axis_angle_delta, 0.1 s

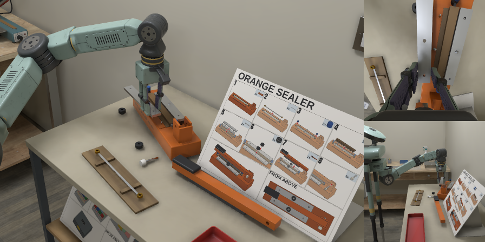R 715 -135 953, 2 4 -100, 96 -28 1, 30. Base. Camera -86 -970 1630, 63 56 -53, 68 -73 3

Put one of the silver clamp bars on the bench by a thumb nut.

position: -1.7 2.9 -2.1; rotation: 0.03 0.07 1.00 8.1; gripper: 2.1
base: 0.0 0.0 0.0
